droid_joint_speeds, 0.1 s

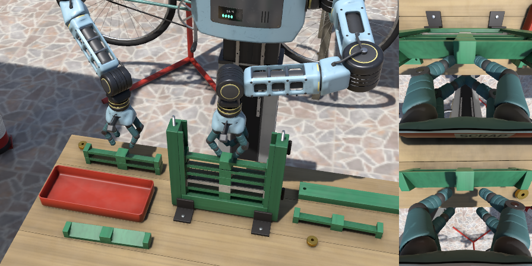R joints 63 83 -104 125 -121 60 -39, 310 -329 847, 1 -1 -100, -1 -100 1, 42, tips 19 -28 131, 19 29 131, -19 27 131, -19 -27 131. L joints 82 19 -94 100 -99 85 -10, 412 5 974, 0 0 -100, -1 -100 0, 25, tips 19 20 130, 19 -22 131, -19 -6 125, -19 5 125. Torso joints 780. Base. Camera 1393 150 1987, -70 -16 -69, -21 98 -2

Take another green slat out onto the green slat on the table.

[0.36, 0.45, 0.48, 0.50, 0.61, 0.63, -0.23, 0.62, 0.000, -0.011, 0.000, 0.000, 0.000, 0.000, 0.000, 0.000, 0.000, 0.000, 0.000, 0.000, 0.25, 0.04, 0.24, 0.09, 0.30, 0.28, 0.02, 0.91, 0.000, 0.000, 0.000, 0.000, 0.000, 0.000, 0.000, 0.000, 0.000, 0.000, 0.000, 0.000, 0.005, 0.000, 0.000, 0.00]
